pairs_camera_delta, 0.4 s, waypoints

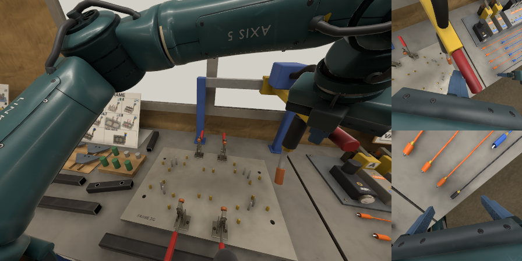R 518 342 193, 0 84 55, 76 35 -55, 110. L 239 12 257, 38 57 73, 63 42 -65, 0. Base. Camera 465, 0 -84 -54

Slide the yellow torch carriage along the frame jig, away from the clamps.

R: position x=+1 y=+0 z=+0 rotation rx=+0.0 ry=-0.1 rz=+0.1 | L: position x=+35 y=+2 z=-5 rotation rx=+0.2 ry=+0.4 rz=-0.5 | base forward=+0 left=+0 turn_left=+0.0
